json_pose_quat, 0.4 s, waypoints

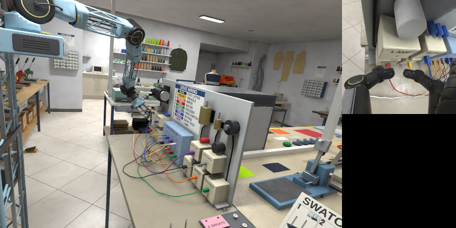R 713 385 163, 54 -41 -73, -18 -91 38, 19, tips 0 -23 158, 30 125 157, 0 20 160, -30 125 157. Base. Camera 230 -982 565, 43 87 -24, 90 -41 11
{"arm": {"position": [0.713, 0.385, 0.163], "rotation": [0.212, 0.930, -0.029, 0.297], "gripper": 0.019, "thumb": [0.000, -0.023, 0.158], "index": [0.030, 0.125, 0.157], "middle": [0.000, 0.020, 0.160], "ring": [-0.030, 0.125, 0.157]}, "base": [0.000, 0.000, 0.000]}

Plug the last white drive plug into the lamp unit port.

{"arm": {"position": [0.594, 0.404, 0.216], "rotation": [0.110, 0.924, 0.174, 0.321], "thumb": [0.000, -0.023, 0.159], "index": [0.030, 0.124, 0.157], "middle": [0.000, 0.021, 0.161]}}
